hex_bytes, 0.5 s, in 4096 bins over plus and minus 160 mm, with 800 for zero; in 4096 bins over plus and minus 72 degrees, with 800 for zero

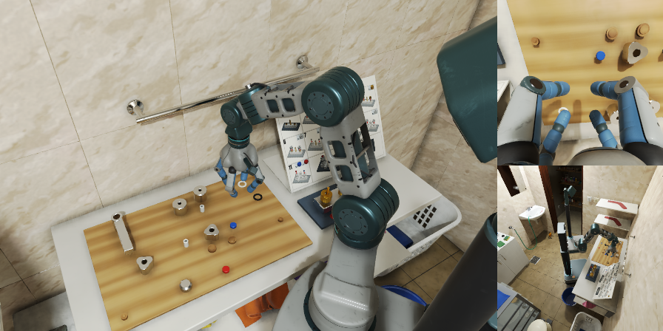R -15 804 812, 0 100 -1, -93 1 37, 53, tips 0 -36 157, 36 0 157, 0 36 157, -36 0 158. Base. Camera 916, 1 67 74, 100 -2 0

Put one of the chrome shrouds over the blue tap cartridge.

843D168558007F576CAC3800800800800800800800800800800800800800800800
